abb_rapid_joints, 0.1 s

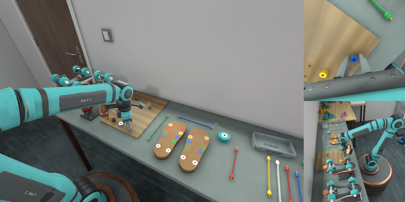R joints 17 -22 133 0 69 -142, 397 -100 829, -1 0 -100, -81 -58 0, 30. Camera -88 -463 1413, 74 33 -59, 37 -93 -5
MoveAbsJ [16.6,-21.5,132.8,0.0,69.1,-142.2], vmax, fine, tool0;
g_MoveTo 29.7;

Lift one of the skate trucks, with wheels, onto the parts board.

MoveAbsJ [16.5,-21.8,132.1,0.0,70.0,-142.2], vmax, fine, tool0;
